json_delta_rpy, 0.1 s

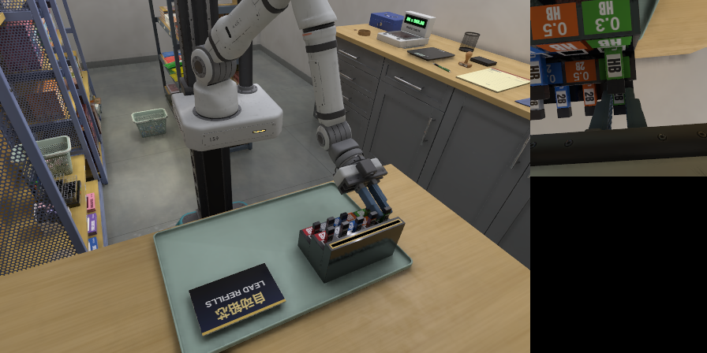R 680 212 970, 93 6 -37, -7 100 0, 15. Base. Camera 1066 -228 1460, -73 30 -61, 36 93 2

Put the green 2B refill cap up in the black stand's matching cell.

{"arm": {"position": {"x": 0.5, "y": 0.3, "z": 0.4}, "rotation": {"roll": 0.1, "pitch": -0.2, "yaw": 0.0}, "grip": 0.10}}
